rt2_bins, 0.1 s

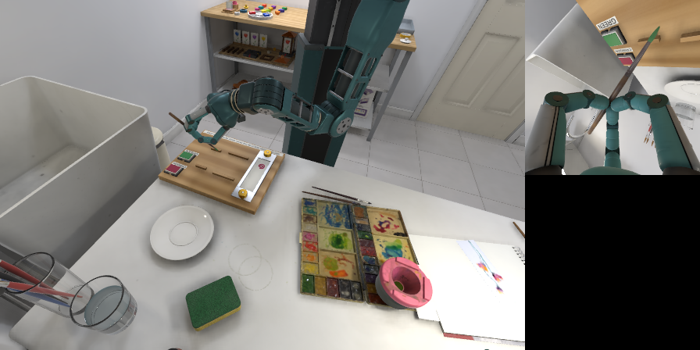R 142 -451 143, 8 -81 -58, 99 11 -1, 2, tips 0 -15 135, 6 3 136, -6 3 137. Base. Camera 684 -330 539, -69 10 -72, 10 99 5

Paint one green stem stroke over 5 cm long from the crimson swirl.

0 135 145 123 138 129 131 255 128 128 128 128 128 128 128 128 128 128 128 128
